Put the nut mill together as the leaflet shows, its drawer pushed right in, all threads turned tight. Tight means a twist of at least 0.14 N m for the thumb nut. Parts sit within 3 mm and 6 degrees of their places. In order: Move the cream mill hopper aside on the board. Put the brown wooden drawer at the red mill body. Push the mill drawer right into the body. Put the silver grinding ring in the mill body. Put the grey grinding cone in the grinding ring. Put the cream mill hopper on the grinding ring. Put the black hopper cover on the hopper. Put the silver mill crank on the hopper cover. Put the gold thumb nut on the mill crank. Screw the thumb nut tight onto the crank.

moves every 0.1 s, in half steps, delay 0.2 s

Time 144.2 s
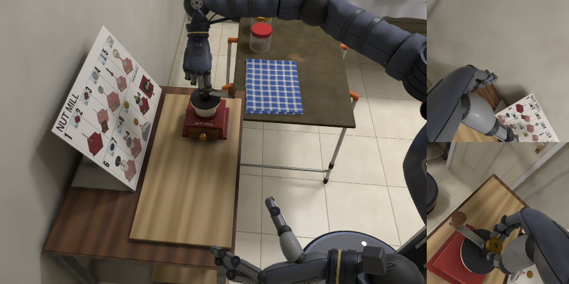C552 R492675437500600500490500401022t514527624i524564625m506565625r490540562l479539556e568627459 L509632308442509581576471558096t515512623i521394624m504394625r487393622l472396602e580692253

R502498498500592502500r500501497l500500498e565488534
R502498498500586502500
R500498498500580502500
R500498498500578502500t505519495r500501498l500501499
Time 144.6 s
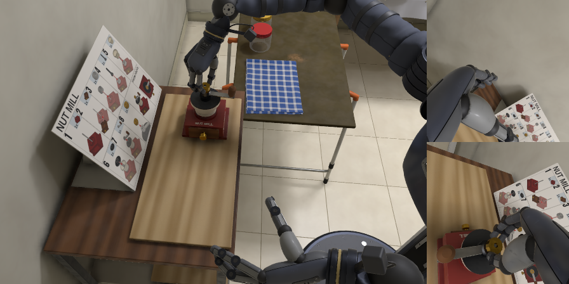C552 R492675437501600501426501433022t514528624i524564625m506565625r490540559l479540553e585626470 L509632308442509581576471558096t515512623i521394624m504394625r487393622l472396602e580692253

R500498498500580500500
R500498498500584500500
R499500496502584500500r499501499l500501499
R499498496502578500500
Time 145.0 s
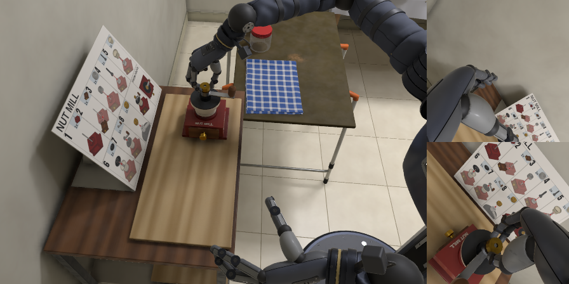C552 R492676437500600500401500488022t514528624i524564625m506565625r490542557l479540552e590625472 L509632308442509581576471558096t515512623i521394624m504394625r487393622l472396602e580692253

R498498496502566500500
R498498496502542500500
hold
hold
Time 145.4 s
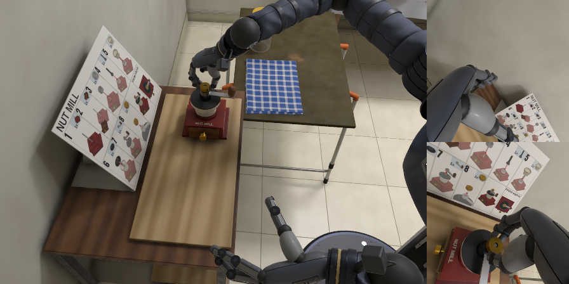C552 R492676437500600499410500544022t515528624i524564625m506565625r490543556l478541551e584623469 L509632308442509581576471558096t515512623i521394624m504394625r487393622l472396602e580692253

hold
Rt505524492i498490497m500486494
Rt506526491i498489497
R500498498502502500500r500501500
R500498498502514500500
